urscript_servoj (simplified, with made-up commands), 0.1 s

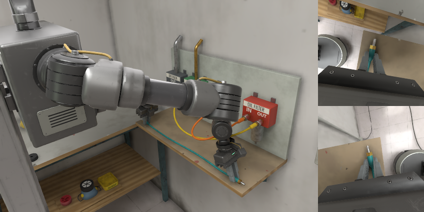R joints 71 24 -107 68 -69 -21 41, 562 -323 15, 7 -28 -96, -99 -9 -5, 14. L joints 22 8 -16 82 -16 -103 -59, 535 266 15, 4 28 -96, 100 3 5, 14. Torso joints 945. Camera -71 -828 720, 48 76 -44, 82 -56 -7
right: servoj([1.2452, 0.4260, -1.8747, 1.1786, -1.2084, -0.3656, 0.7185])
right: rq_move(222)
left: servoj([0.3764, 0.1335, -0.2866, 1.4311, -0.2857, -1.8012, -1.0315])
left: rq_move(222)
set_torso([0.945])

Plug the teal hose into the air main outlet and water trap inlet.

right: servoj([1.2448, 0.4235, -1.8753, 1.1715, -1.2065, -0.3638, 0.7150])
right: rq_move(255)
left: servoj([0.3786, 0.1359, -0.2896, 1.4250, -0.2853, -1.7917, -1.0292])
left: rq_move(255)
